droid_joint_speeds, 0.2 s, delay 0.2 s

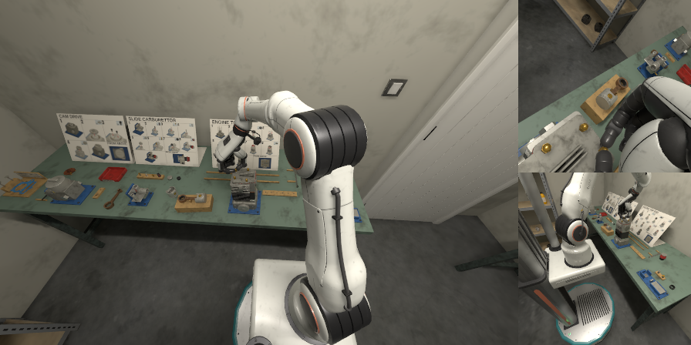R joints -23 26 90 7 78 -121, 537 295 1032, 4 -18 -98, -33 92 -18, 0, tips 24 52 154, 26 79 157, 9 61 100, -14 57 90, -30 56 81. Torso joints 571. Base. Head 3 49. Camera 19 162 1634, 65 3 -76, 5 -100 0

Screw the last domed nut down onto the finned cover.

[-0.05, -0.29, 0.42, 0.08, -0.85, 1.74, 1.00, 0.000, 0.000, 0.000, 0.000, 0.000, 0.000, 0.000, 0.002, -0.011, -0.004, 0.005, -0.018, -0.003, 0.005, -0.012, 0.000, 0.000, 0.000, 0.00, 0.00, 0.00]
